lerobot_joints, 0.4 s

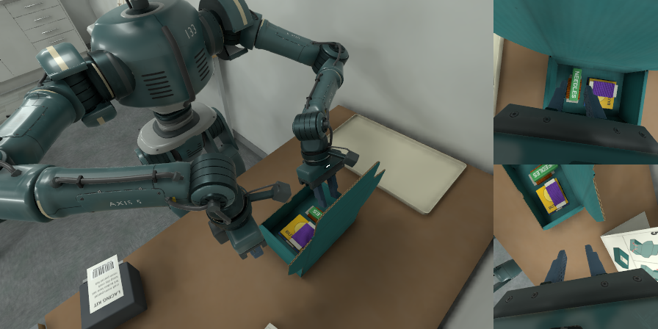R joints 100 34 -103 91 99 -73 -19, 516 -121 996, 8 14 -99, 96 -26 4, 36. L joints 66 36 -79 102 49 -79 62, 523 127 897, 41 -2 -91, -8 -100 -1, 33. Torso joints 421. Base. Camera 703 -227 1459, -56 37 -74, 64 76 -11
{"right_j1.pos": 99.9, "right_j2.pos": 33.8, "right_j3.pos": -102.9, "right_j4.pos": 90.9, "right_j5.pos": 98.9, "right_j6.pos": -73.4, "right_j7.pos": -19.4, "right_grip.pos": 33, "left_j1.pos": 65.5, "left_j2.pos": 35.7, "left_j3.pos": -78.9, "left_j4.pos": 102.1, "left_j5.pos": 48.7, "left_j6.pos": -79.1, "left_j7.pos": 61.6, "left_grip.pos": 30, "t1.pos": 420.7, "forward.pos": 0.0, "left.pos": 0.0, "turn_left.pos": 0.0}

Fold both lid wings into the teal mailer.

{"right_j1.pos": 99.6, "right_j2.pos": 32.0, "right_j3.pos": -102.3, "right_j4.pos": 88.2, "right_j5.pos": 99.3, "right_j6.pos": -74.0, "right_j7.pos": -22.6, "right_grip.pos": 33, "left_j1.pos": 73.3, "left_j2.pos": 44.2, "left_j3.pos": -75.1, "left_j4.pos": 102.2, "left_j5.pos": 70.0, "left_j6.pos": -81.6, "left_j7.pos": 24.4, "left_grip.pos": 40, "t1.pos": 420.7, "forward.pos": -0.2, "left.pos": 0.0, "turn_left.pos": 0.0}
